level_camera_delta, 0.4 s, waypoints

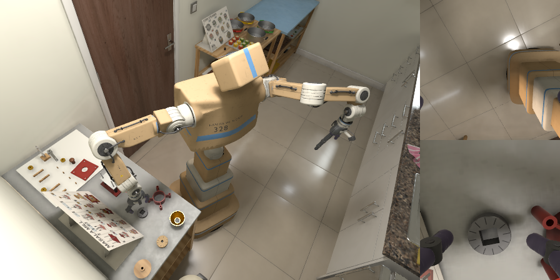R -250 1240 470, 0 100 0, 73 0 69, 71, tips 0 -44 146, 0 44 147. L 700 902 717, 0 100 0, -86 0 -50, 126, tips 0 75 146, 0 -74 147. Base. Camera 1305, 8 79 60, 99 -10 0

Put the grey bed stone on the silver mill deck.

R513513486500506500499t500500499i500500500 L500500500 B500500500
